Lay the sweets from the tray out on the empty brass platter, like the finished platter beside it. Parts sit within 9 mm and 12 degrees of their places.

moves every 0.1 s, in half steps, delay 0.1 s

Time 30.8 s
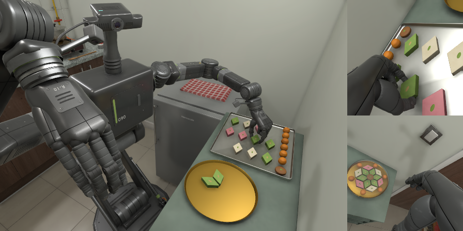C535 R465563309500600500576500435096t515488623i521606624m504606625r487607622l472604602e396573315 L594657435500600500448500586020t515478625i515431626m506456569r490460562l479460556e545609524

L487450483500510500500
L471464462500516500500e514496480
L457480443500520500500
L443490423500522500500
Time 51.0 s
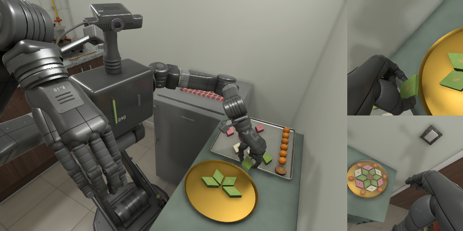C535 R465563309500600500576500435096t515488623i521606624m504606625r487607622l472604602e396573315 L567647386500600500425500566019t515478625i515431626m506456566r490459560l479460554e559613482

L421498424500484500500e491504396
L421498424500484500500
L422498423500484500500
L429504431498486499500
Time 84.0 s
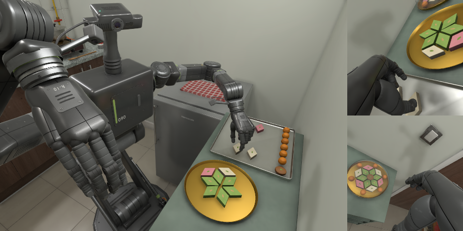C535 R465563309500600500576500435096t515488623i521606624m504606625r487607622l472604602e396573315 L566647416503599489469511594028t515483625i515424626m507457574r490459566l479461559e548610519

L555498597511476504500
L556498595511474504500
L545498582510478503500
L536498562507484504500
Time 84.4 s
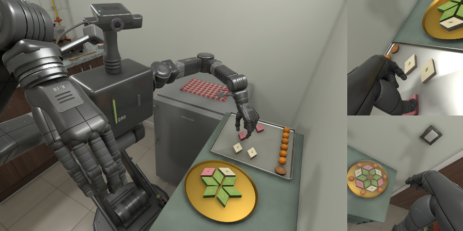C535 R465563309500600500576500435096t515488623i521606624m504606625r487607622l472604602e396573315 L577647435501600497453504588028t515483625i515424626m507457574r490459566l479461559e540603531

L519498534505490503500
L508500514
hold
hold
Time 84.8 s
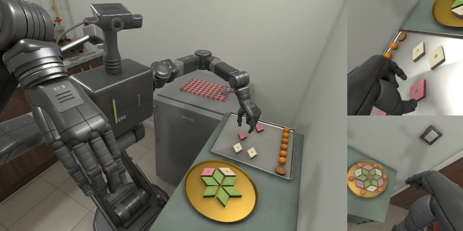C535 R465563309500600500576500435096t515488623i521606624m504606625r487607622l472604602e396573315 L581647442500600499448500585028t515483625i515424626m507457574r490459566l479461559e537600534

hold
hold
hold
L498498496
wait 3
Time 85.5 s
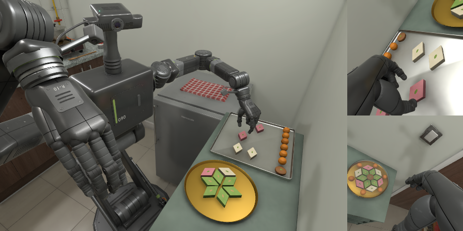C535 R465563309500600500576500435096t515488623i521606624m504606625r487607622l472604602e396573315 L580647442500600500448500585028t515483625i515424626m507457574r490459566l479461559e537600534

L500522500500502500500
L498542499
L498548499
L500536500t500497500i500504500
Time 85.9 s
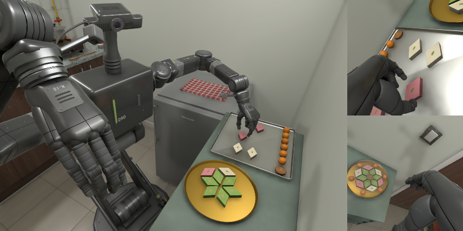C535 R465563309500600500576500435096t515488623i521606624m504606625r487607622l472604602e396573315 L580653442500600500449500586028t515483625i515424626m507457574r490459566l479461559e537601534

L500522500t500495500i500506500
L500512500t500495500i500506500
Lt500495500i500506500
Lt500496500i500506500
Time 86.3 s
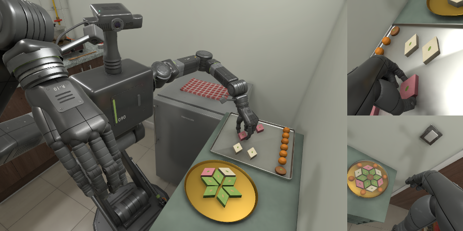C535 R465563309500600500576500435096t515488623i521606624m504606625r487607622l472604602e396573315 L580658442500600500449500586021t515479625i515429626m507457574r490459566l479461559e537602534

Lt500498499i500504499
Lt500495498i501506498m500500497r500500498l500500498
Lr500500497
Lt500492499i501507499m500500497l501500497
L498496499m500500497r500500497
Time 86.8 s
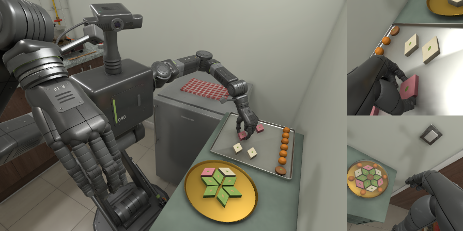C535 R465563309500600500576500435096t515488623i521606624m504606625r487607622l472604602e396573315 L581658442500600500449500586020t515478624i515431625m507457571r490459564l478461558e537602534

L498480499m500500497r500500497l501499498
L498464499
L498452492500496500500t501493499m500500497r500499498l500499498
L494454478502492501500
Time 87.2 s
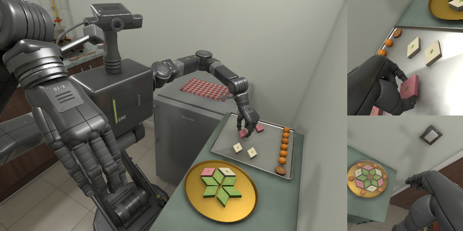C535 R465563309500600500576500435096t515488623i521606624m504606625r487607622l472604602e396573315 L580653441500600500448500586019t515478624i515431626m507457568r490459561l479460555e537601534

L489464452501488498500
L482480427501484498500e544532444
L476492405500480500500e555540421
L473496392500480500500e560542401
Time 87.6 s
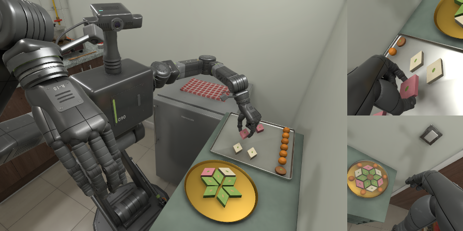C535 R465563309500600500576500435096t515488623i521606624m504606625r487607622l472604602e396573315 L578647431500600500440500580019t515478624i515431626m507456566r490459560l479459554e542605528

L471498386500480500500
L473498387500480500500
L473498387500478500500
L472498389501480498500
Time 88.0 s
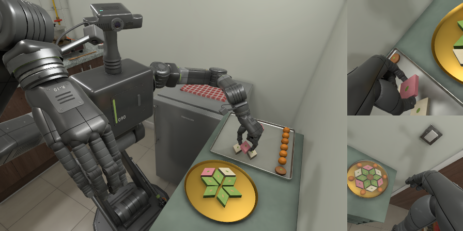C535 R465563309500600500576500435096t515488623i521606624m504606625r487607622l472604602e396573315 L572647408500600500430500571019t515478624i515431626m507456566r490459560l479459554e553614506

L470500388501480498500
L471500391500480500500
L472498389498480499500
L473498392498480499500e491500375
